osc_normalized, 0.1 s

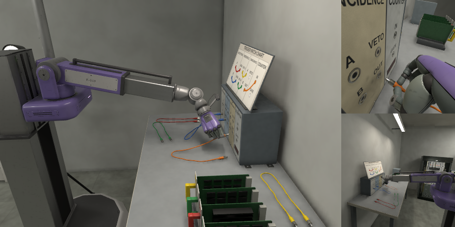R 838 -197 59, 49 1 -87, 1 -100 0, 0, tips 18 38 104, 19 56 103, 7 33 70, -8 29 64, -17 31 56. Base. Camera 628 -1193 589, -2 93 -37, 100 0 -5

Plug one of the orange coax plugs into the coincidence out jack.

[0.000, 0.000, 0.000, 0.000, 0.000, 0.000, 1.00, 0.000, 0.000, 0.000, 0.000, 0.000, 0.000, 0.000, 0.000, 0.000, 0.000, 0.000, 0.000, 0.000, 0.000, 0.000, 0.000, 0.000, 0.000]
